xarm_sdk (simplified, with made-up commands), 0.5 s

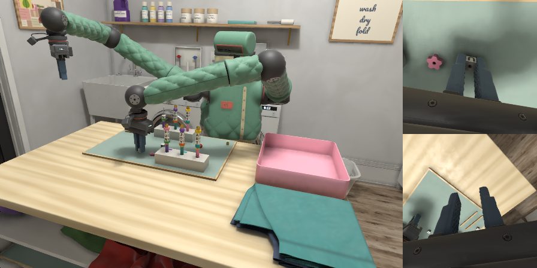R 519 -738 1149, 0 0 -100, -77 -64 0, 28. L 621 -410 893, 0 0 -100, -47 -88 0, 14. Camera 1542 -135 1322, -93 -3 -36, -5 100 3
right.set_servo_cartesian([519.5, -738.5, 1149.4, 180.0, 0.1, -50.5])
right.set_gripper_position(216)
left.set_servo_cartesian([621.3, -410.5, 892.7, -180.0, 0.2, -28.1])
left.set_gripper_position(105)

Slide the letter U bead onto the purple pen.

right.set_servo_cartesian([518.4, -737.9, 1150.3, 180.0, 0.1, -50.5])
left.set_servo_cartesian([533.6, -386.1, 966.0, -179.9, -0.1, -23.1])
left.set_gripper_position(72)
